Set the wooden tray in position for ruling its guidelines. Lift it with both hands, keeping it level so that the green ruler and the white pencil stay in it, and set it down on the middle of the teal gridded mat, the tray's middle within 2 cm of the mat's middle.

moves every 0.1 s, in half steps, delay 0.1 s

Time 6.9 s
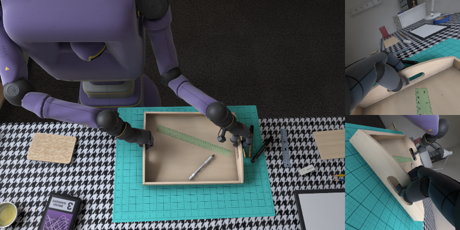C567 R485739316511593465599490506000t517541603i526544604m507544604e386689347 L576739317509594467400508495001t517471605i526454606m507454606e509730390

hold
hold
hold
R498486503 L496486502
R498474503 L496474502
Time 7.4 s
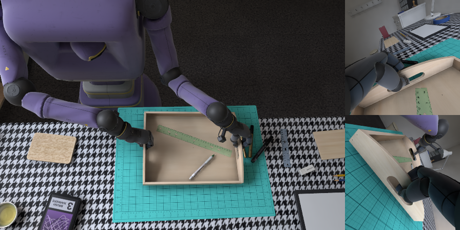C567 R485739316511593465599490506000t517541603i526544604m507544604e386689347 L576739317509594467400508495001t517471605i526454606m507454606e509730390

R499460502e501476491 L496458502
R499448502e500470490 L496448502
R501446503m500492496e500472490 L497444501i500522486m500512494
R499454502e500476493 L499452502t504476486i500518488
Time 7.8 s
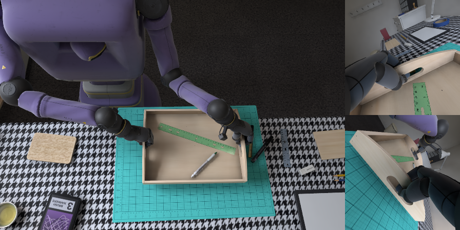C567 R485732316511593465599490506000t517541603i526544604m507544604e385685345 L576732317509594466400508495000t517463602i526459604m507459604e511728387

R497464501 L499462502
R497472501 L498472503i500518488
R498484503 Lt504475486
hold
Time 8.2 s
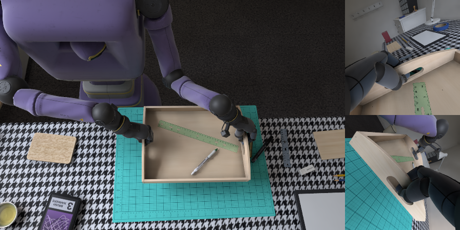C567 R485724316511593465599490506000t517541603i526544604m507544604e385681344 L576725318509594467400508495000t517463603i526460604m507460604e512726385

Lm500509495
hold
L496494502
Li500519487
hold
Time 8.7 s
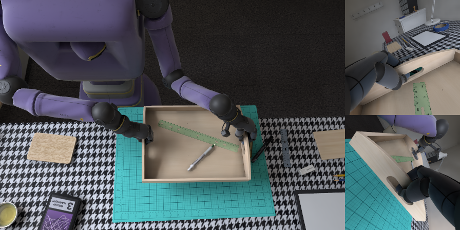C567 R485724316511593465599490506000t517541603i526544604m507544604e385680344 L576724317509594467400508495000t517463603i526460605m507460605e512726385

R496498502
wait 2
R499496502
Rt504525484
R498496499 L499494497
R498494489503500499500 L500496490503500499500
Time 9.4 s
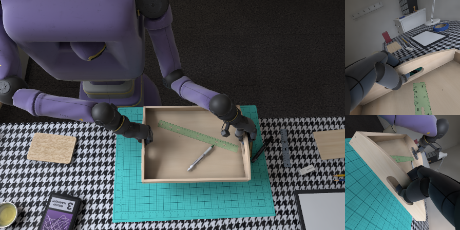C567 R485724316511593465599490506000t517541603i526544604m507544604e385680344 L576724317509594467400508495000t517463603i526460605m507460605e512726384

R498498477504500501500 L498500482504500501500
R496504466504500501500 L496506473504498501500
R497512464504498501500 L497512472504498501500
R499520470504498501500 L498520477504498501500
